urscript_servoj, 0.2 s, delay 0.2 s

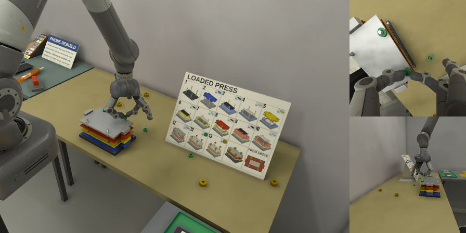R joints -5 39 -11 116 9 32 13, 534 -34 109, -1 2 -100, 77 -64 -2, 9, tips 0 -18 159, 30 95 176, 0 14 160, -30 95 176. Torso joints 856. Base. Camera -243 -576 794, 75 31 -58, 43 -90 7
servoj([-0.0834, 0.6753, -0.1911, 2.0216, 0.1517, 0.5569, 0.2276])
rq_move(239)
set_thumb([0.000, -0.018, 0.159])
set_index([0.030, 0.095, 0.176])
set_middle([0.000, 0.014, 0.160])
set_ring([-0.030, 0.095, 0.176])
set_torso([0.856])
set_base([0.000, 0.000, 0.0000])

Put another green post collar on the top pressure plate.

servoj([-0.0761, 0.6997, -0.1813, 2.0193, 0.1664, 0.5305, 0.2281])
rq_move(255)
set_thumb([0.000, -0.009, 0.153])
set_middle([0.000, 0.000, 0.152])
set_base([0.000, 0.000, 0.0004])
